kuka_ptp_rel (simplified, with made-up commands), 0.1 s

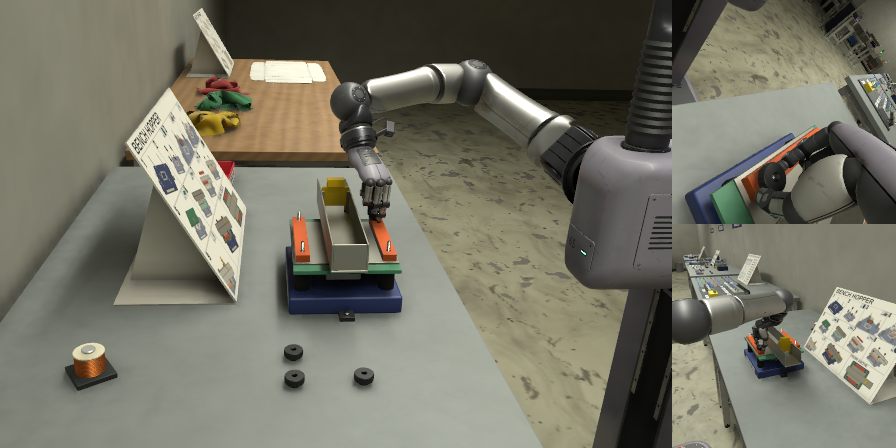R joints 131 60 52 100 -35 -78 -81, 422 -167 108, 0 -1 -100, -31 95 -1, 11, tips 14 24 104, 12 56 105, 6 38 53, -8 35 48. Torso joints 634. Base. Camera 612 885 522, -11 -92 -38, -99 10 4

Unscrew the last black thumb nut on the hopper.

PTP_REL {A1 -2.29, A2 -3.13, A3 1.90, A4 -2.70, A5 -0.92, A6 -6.32, A7 -8.84}
GRIP(0.0)
SET_thumb({thumb_x 0.7, thumb_y 4.0, thumb_z -2.1})
SET_index({index_x 1.0, index_y -5.1, index_z -2.3})
